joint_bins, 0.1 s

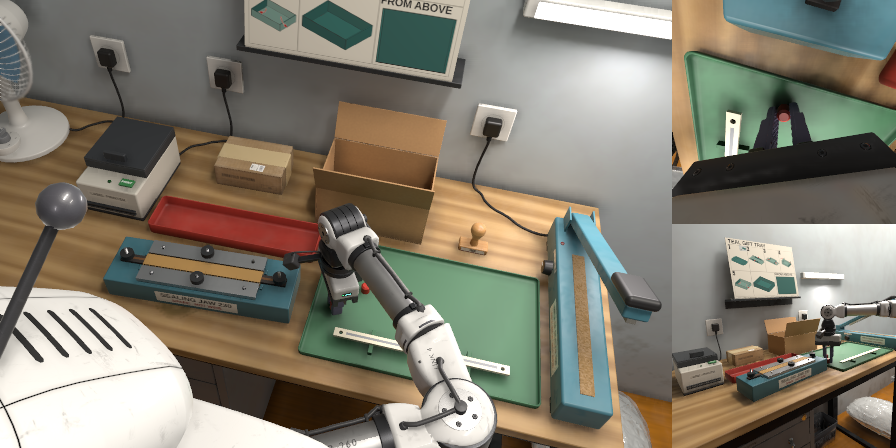R joints 69 96 -88 113 96 -89 103, 682 -98 18, 0 0 -100, 86 51 0, 17. Torso joints 504. Base. Camera 58 -219 945, 66 14 -74, 26 -97 5

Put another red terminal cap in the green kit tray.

128 128 128 128 128 128 128 63 128 128 128 128
